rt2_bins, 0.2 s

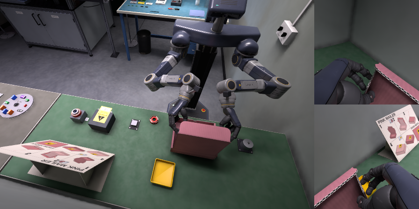R 659 -129 1072, 66 39 -64, 51 -86 0, 17, tips 20 35 123, 28 74 128, 6 59 125, -10 42 56, -22 41 51. L 659 64 1071, 66 -38 -65, -50 -87 0, 17, tips 17 -37 123, 27 -76 128, 3 -62 125, -10 -43 56, -22 -41 51. Base. Camera 991 -183 1699, -58 -11 -81, -20 98 1

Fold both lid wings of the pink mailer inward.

0 126 131 128 128 128 136 141 126 120 129 127 136 128 128 138 128 128 128 130 129 126 131 126 125 128 129 128 120 140 127 137 128 127 122 126 130 116 127 128 128 132 129 129 131 128 128 128
